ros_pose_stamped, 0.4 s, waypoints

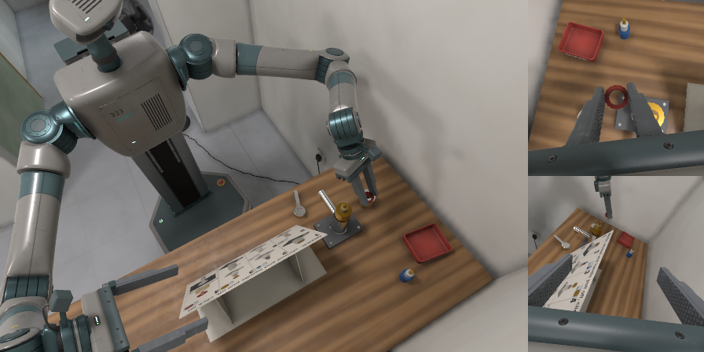R 693 -136 445, 12 88 -47, 96 2 28, 128. L 701 404 221, 49 8 -87, 15 -99 0, 34. Base. Camera 905 -41 1078, -45 25 -86, 59 81 -8
right_pose: {position: {x: 0.6932, y: -0.1358, z: 0.4453}, orientation: {x: -0.547, y: -0.660, z: -0.436, w: 0.274}}
right_gripper: {position: 0.1280}
left_pose: {position: {x: 0.7011, y: 0.4036, z: 0.2207}, orientation: {x: -0.964, y: -0.073, z: -0.255, w: 0.020}}
left_gripper: {position: 0.0339}
base: {forward: 0.0000, left: 0.0000, turn_left: 0.000}

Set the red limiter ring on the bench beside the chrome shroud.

right_pose: {position: {x: 0.6933, y: -0.1358, z: 0.4452}, orientation: {x: -0.547, y: -0.660, z: -0.437, w: 0.273}}
left_pose: {position: {x: 0.7365, y: 0.4785, z: 0.1670}, orientation: {x: -0.964, y: -0.058, z: -0.258, w: 0.017}}
left_gripper: {position: 0.0239}
base: {forward: 0.0000, left: -0.0001, turn_left: 0.000}
